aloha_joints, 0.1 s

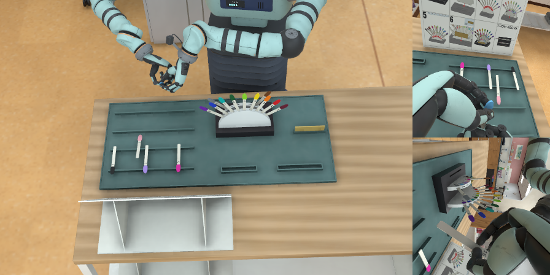R joints 22 83 -11 126 114 -37 -69, 472 -228 182, 74 19 -64, -13 98 15, 1, tips 14 27 91, 16 45 93, 6 37 56. L joints 101 14 -68 85 82 -84 171, 486 -227 213, 2 -79 -61, -80 -37 46, 0, tips 13 -34 103, 18 -46 102, 3 -45 101. Torso joints 216. Base. Camera 1625 192 1605, -56 -14 -82, -17 98 -6
[1.769, 0.241, -1.189, 1.491, 1.428, -1.467, 2.993, 0.00, 0.013, -0.034, 0.103, 0.018, -0.046, 0.102, 0.003, -0.045, 0.101, 0.376, 1.443, -0.191, 2.203, 1.992, -0.645, -1.203, 0.02, 0.014, 0.027, 0.091, 0.016, 0.045, 0.093, 0.006, 0.037, 0.056, 0.216, 0.000, 0.000, 0.000]

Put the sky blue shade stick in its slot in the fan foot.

[1.770, 0.241, -1.189, 1.491, 1.428, -1.467, 2.993, 0.00, 0.014, -0.038, 0.102, 0.018, -0.044, 0.102, 0.004, -0.044, 0.101, 0.376, 1.443, -0.191, 2.203, 1.991, -0.645, -1.203, 0.06, 0.014, 0.024, 0.091, 0.016, 0.048, 0.093, 0.006, 0.037, 0.056, 0.216, 0.000, 0.000, 0.000]
